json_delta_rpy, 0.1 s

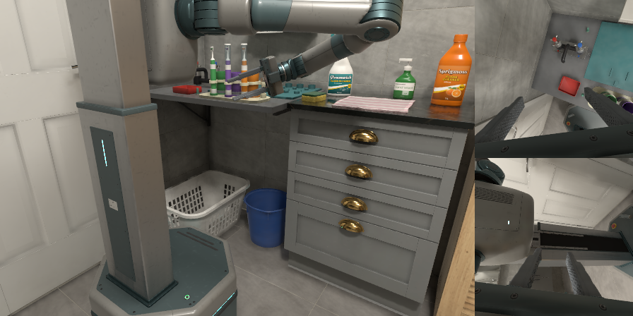R 207 -205 952, -68 67 -29, 20 -21 -96, 52. L 497 261 1335, 7 31 -95, 42 -87 -25, 128. Base. Camera -654 -836 1093, 76 55 -35, 58 -81 -1

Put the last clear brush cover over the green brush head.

{"right": {"position": {"x": -15.8, "y": 0.8, "z": -17.7}, "rotation": {"roll": -1.9, "pitch": 1.0, "yaw": -1.0}}}
